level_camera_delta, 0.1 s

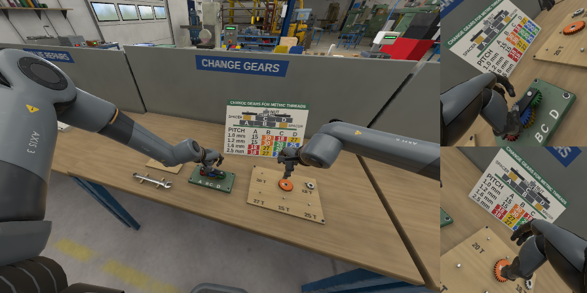R 259 463 384, 0 100 1, 12 -1 99, 60, tips 17 8 124, 27 85 124, 6 84 125, -13 40 66. L -32 537 442, 2 100 3, -60 3 -80, 17, tips 18 -23 107, 26 -70 109, 6 -44 75, -13 -40 67. Base. Head 7 42. Camera 602, 0 67 74, 100 0 0

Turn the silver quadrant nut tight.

R500500500500500500501t500500500i500500500m500500500r500500500 L496502499500492501501t500500500i500500500m500500500r500500500 B500500500 E501500
